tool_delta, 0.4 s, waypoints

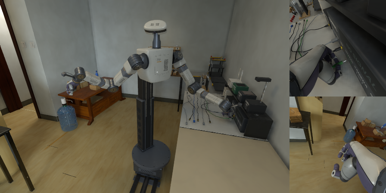R -604 432 1068, -24 94 -23, -69 0 73, 11, tips 17 28 106, 17 66 108, 7 43 74, -10 40 66, -21 39 59. L 766 696 1118, 38 92 -13, -32 0 -95, 0, tips 18 -37 106, 19 -55 109, 7 -45 62, -10 -43 56, -22 -41 50. Base. Camera 719, 0 39 92, 100 1 0

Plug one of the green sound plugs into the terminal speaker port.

R500500500500500500501t500500500i500500500m500500500r500500500l500500500 L504499502500500500501t503483488i504517488m500499498r500499499l500499499 B500500500
